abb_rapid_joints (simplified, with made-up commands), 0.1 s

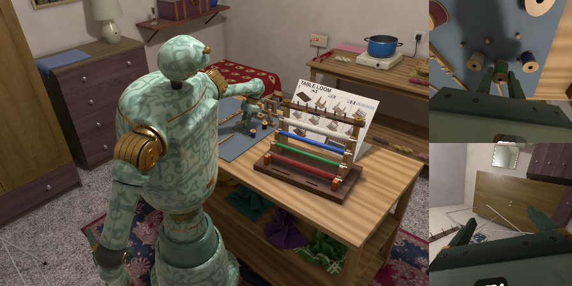R joints 1 38 -108 54 -83 109 -144, -230 -271 786, -80 45 40, -14 52 -85, 110. L joints -43 38 59 91 113 -136 -121, 45 608 850, -22 -26 -94, 76 -65 0, 31. Torso joints 348. Base. Camera 627 -808 1767, -40 73 -56, 90 44 -7
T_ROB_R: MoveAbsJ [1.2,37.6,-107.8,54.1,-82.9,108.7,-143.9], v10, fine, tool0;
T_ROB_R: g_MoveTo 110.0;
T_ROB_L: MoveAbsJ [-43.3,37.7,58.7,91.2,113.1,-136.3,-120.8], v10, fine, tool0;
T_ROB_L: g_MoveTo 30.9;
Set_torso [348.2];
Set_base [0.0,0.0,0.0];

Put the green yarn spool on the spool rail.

T_ROB_L: MoveAbsJ [-47.9,42.7,59.5,92.8,120.4,-134.8,-112.1], v200, fine, tool0;
T_ROB_L: g_MoveTo 0.2;
